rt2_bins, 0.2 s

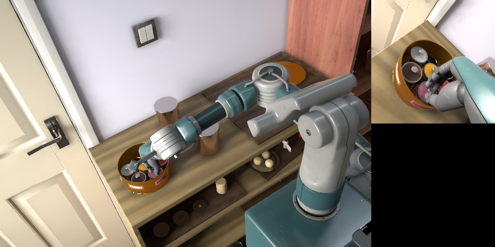R 522 156 61, 0 1 -100, 99 14 1, 7, tips 15 36 125, 24 57 125, 6 58 125, -11 42 58, -22 42 52. Base. Camera -173 320 900, 67 -28 -69, -51 -85 -14

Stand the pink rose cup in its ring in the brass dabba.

0 128 128 129 128 128 128 231 129 127 128 128 131 128 128 131 128 128 128 128 128 128 128 128 128 128
